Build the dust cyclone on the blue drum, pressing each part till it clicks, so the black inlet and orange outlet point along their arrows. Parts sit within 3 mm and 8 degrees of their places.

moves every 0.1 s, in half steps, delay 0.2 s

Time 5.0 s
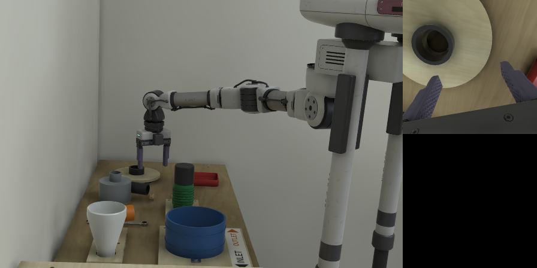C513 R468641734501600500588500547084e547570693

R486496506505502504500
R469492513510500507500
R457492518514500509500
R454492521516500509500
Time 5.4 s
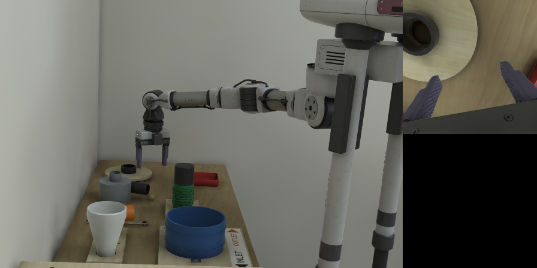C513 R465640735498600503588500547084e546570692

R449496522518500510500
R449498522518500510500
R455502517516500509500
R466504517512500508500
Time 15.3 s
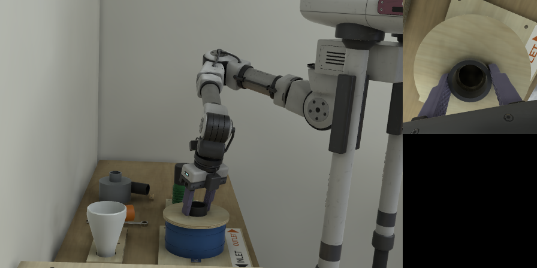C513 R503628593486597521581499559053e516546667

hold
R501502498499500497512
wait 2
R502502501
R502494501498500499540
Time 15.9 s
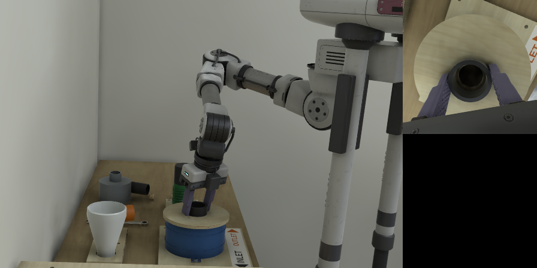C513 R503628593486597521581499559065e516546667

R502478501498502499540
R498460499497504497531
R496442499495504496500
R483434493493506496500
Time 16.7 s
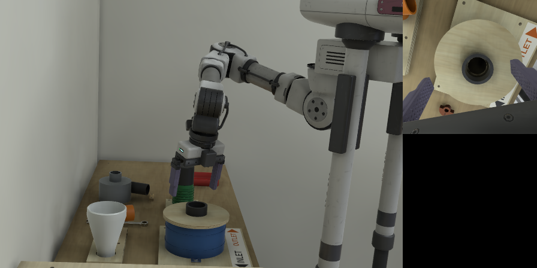C513 R498611591491598515584500555110e519540669

R404486464493506496500
R404498466492506498500
R402508464492506498500
R404518464492506498500
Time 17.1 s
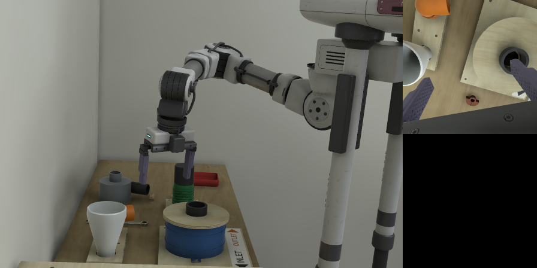C513 R479606583495599510586500551110e512542660

R410526466493506496500
R423532470493506496500
R438536477492506498500
R457536484494504498500
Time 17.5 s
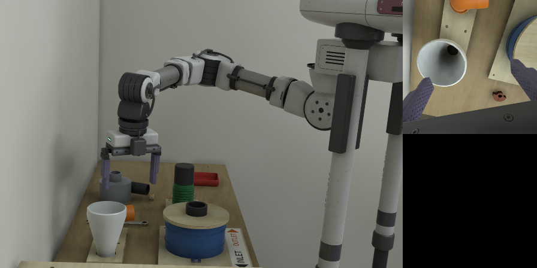C513 R459609576499600504588499547110e504548650

R476532490496504499500
R491524495
hold
hold
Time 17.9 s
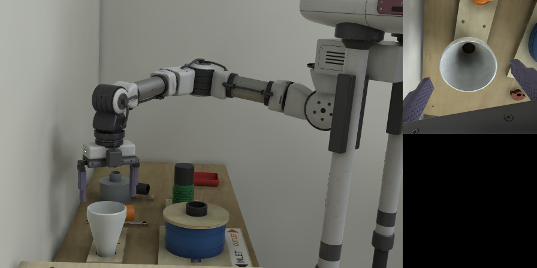C513 R451616573501600500590499544110e502553646

R500500500
R498500499498500499500
hold
hold
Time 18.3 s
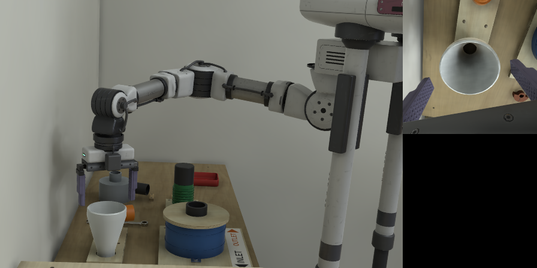C513 R451617573500600500590500544110e502553646

R502522501
R502544501
R500554500
R500548500
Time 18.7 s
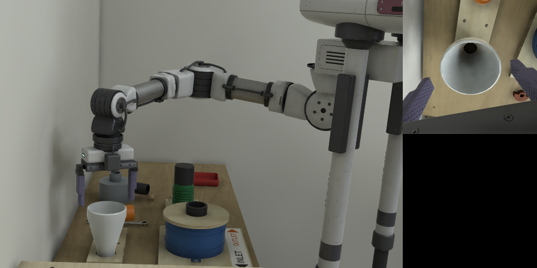C513 R451620573501600500590500544110e502555646

R500544500
R500536500502500501460
R500526500502500501460
R501512498500500500460
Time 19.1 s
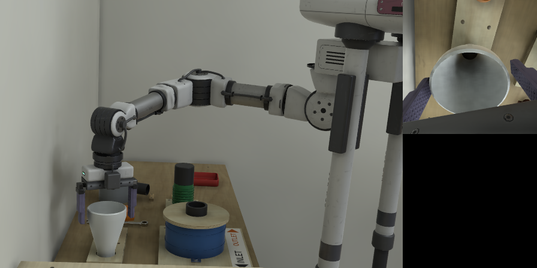C513 R451630573501600500590500544110e502560645

R500504500
hold
hold
hold
hold
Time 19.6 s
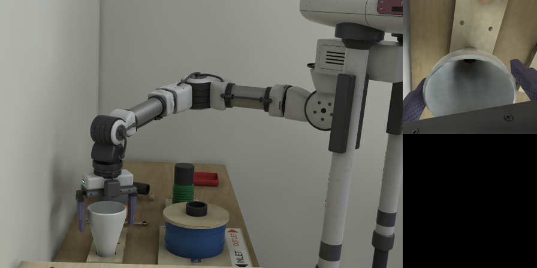C513 R451633573501600500590500544110e501561645

R500500500500500500460
R500500500500500500460
R500500500500500500490
R500500500500500500490
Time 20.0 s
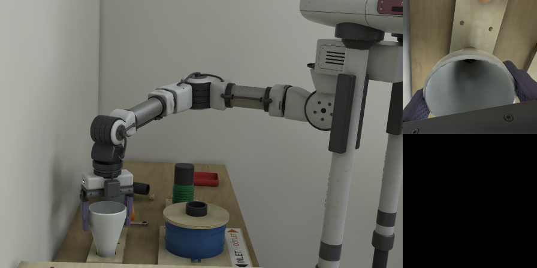C513 R451633573501600500590499544091e501561645

R500500500500500500490
hold
R500492500500502500500
R500476500500504500500
R500454500500506500500
R502436501500508500500
R508420502500510500500
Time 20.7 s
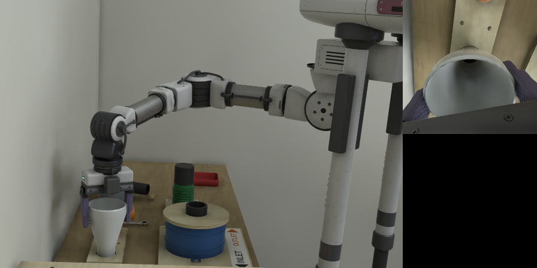C513 R451626573500600500591500541091e502558646

R515406505500510500500
R528400511500510500500
R541402515500510500500
R556412522500510500500
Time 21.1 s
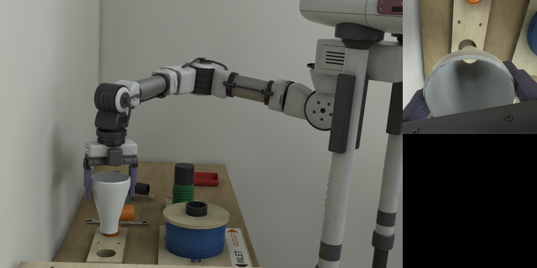C513 R454609574500600500594500535091e504548649

R570424526500510500500
R581438529501512498500e538470552
R590450534501512498500e544476555
R596468536499510497500e549476557
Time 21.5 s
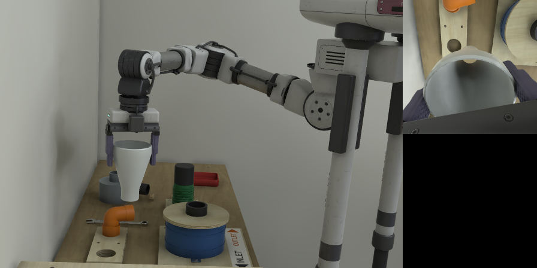C513 R471591580500600500597500526091e511539658

R599484537499510497500e551484558
R599500537501510498500
R596516536501510498500
R583530530501510498500
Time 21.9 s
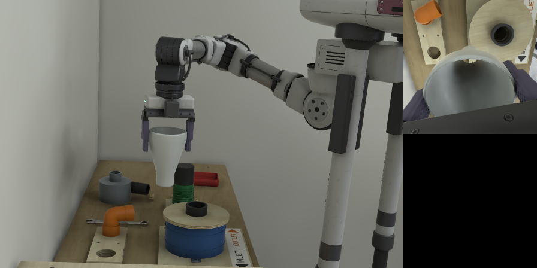C513 R489588587500600500598500520091e522535670

R564542522499512497500
R540544514498510499500
R519538506500508500500
R508524502
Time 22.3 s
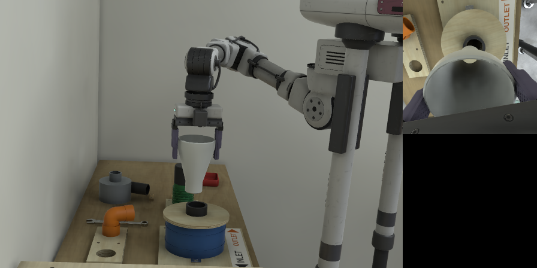C513 R504597592500600500599500511091e529537678

hold
R500502500
hold
hold
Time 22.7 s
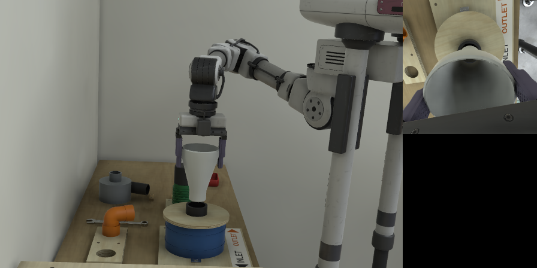C513 R504599592501600500599499510091e529538678

R498508499
R498518499
R500522500
R500522500
R500520500
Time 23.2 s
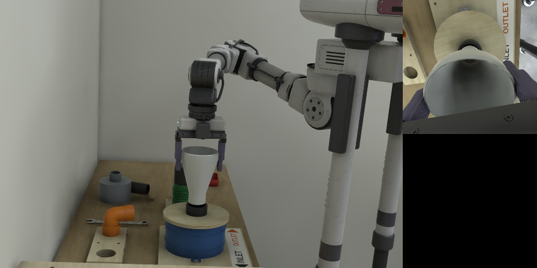C513 R504603592501600500599499510091e529539678

R500520500
R500520500
R502520501
R502512501
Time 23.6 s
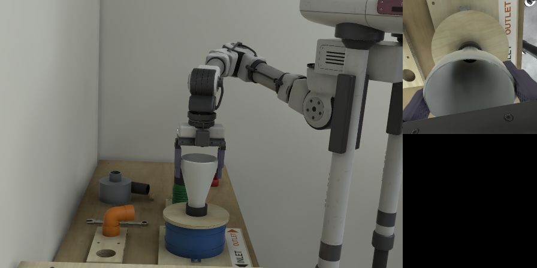C513 R504607592500600500599499510091e528541678

hold
R500506500501500498500
hold
R500506500
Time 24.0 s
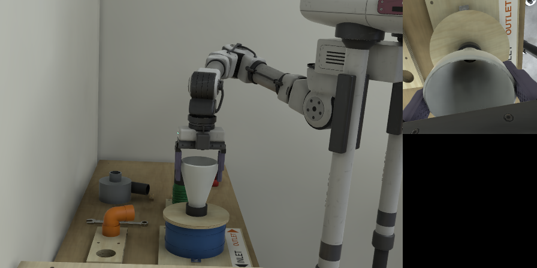C513 R504608592501600500599499510091e528542678

hold
R499512502
R500520500
R500526500
R499530502
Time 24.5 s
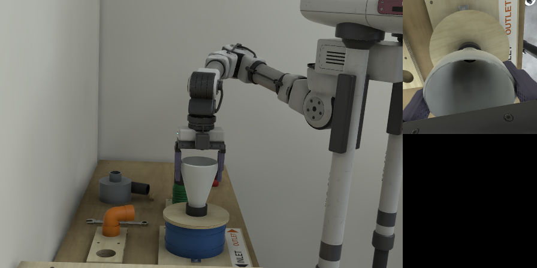C513 R504608592501600500599499510091e528542678

R500530500
R500528500
R500520500
R500512500
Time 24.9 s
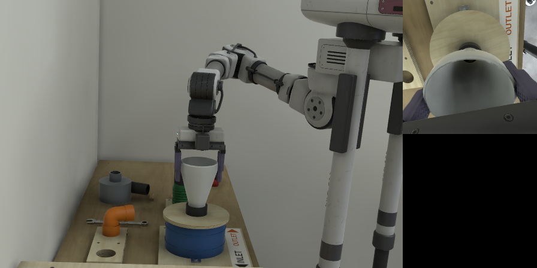C513 R504608592501600500599499510091e528542678

R500510500
hold
hold
R500510500500500500512
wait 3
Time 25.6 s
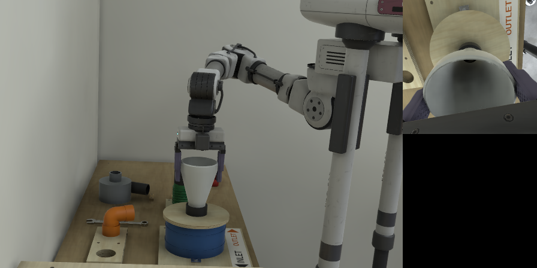C513 R504608592501600500599499510091e528542678

hold
hold
R500490500500500500507
R500476500
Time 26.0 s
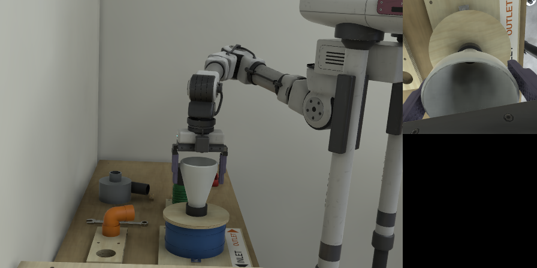C513 R504609592501600500599499510103e528542678

R500456500
R500438500
R499432504
R496432507
